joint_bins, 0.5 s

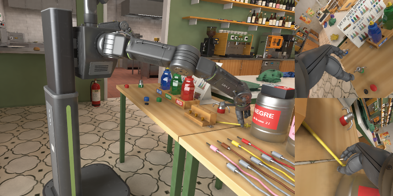R joints 80 69 -111 53 143 -32 -83, 548 -583 768, 16 -25 -96, 85 53 0, 26, tips 12 20 104, 20 59 105, 5 59 105, -8 34 55, -18 33 50. L joints 122 66 -106 100 96 -65 13, 543 300 1052, 0 0 -100, -93 36 0, 63, tips 13 -2 105, 20 -77 105, 5 -77 105, -8 -34 55, -18 -33 50. Torso joints 638. Base. Camera -359 -973 1123, 61 75 -28, 78 -62 5

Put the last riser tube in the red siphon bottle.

127 127 129 127 129 128 127 47 128 132 128 128 123 128 128 123 128 128 128 128 128 128 128 128 128 128 128 128 128 128 199 128 128 128 128 128 128 128 128 128 128 128 128 128 128 128 128 128 128 128
